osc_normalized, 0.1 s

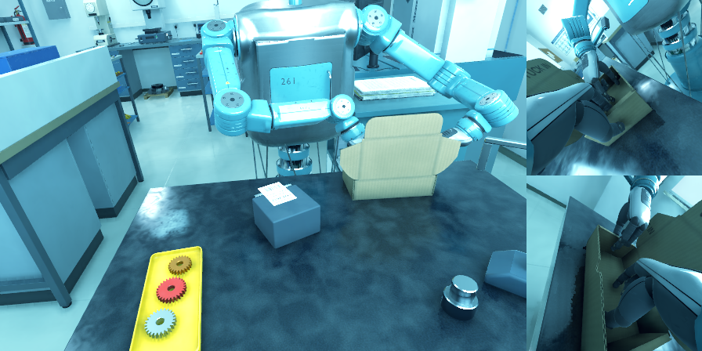R 408 132 17, -1 0 -100, 69 73 0, 37, tips 14 11 124, 15 82 125, 7 44 73. L 443 261 35, -1 -18 -98, 14 97 -18, 0, tips 16 -37 123, 17 -57 124, 7 -47 61. Base. Camera 1129 -250 477, -87 9 -48, 15 99 -8

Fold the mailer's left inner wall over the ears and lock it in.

[0.000, 0.000, 0.000, 0.000, 0.000, 0.000, 0.24, 0.000, 0.000, 0.000, 0.000, 0.000, 0.000, 0.000, 0.000, 0.000, 0.000, -0.001, -0.008, 0.012, 0.004, -0.002, 1.00, 0.000, 0.007, 0.001, 0.005, -0.009, 0.002, 0.000, 0.000, 0.000, 0.000, 0.000, 0.000]
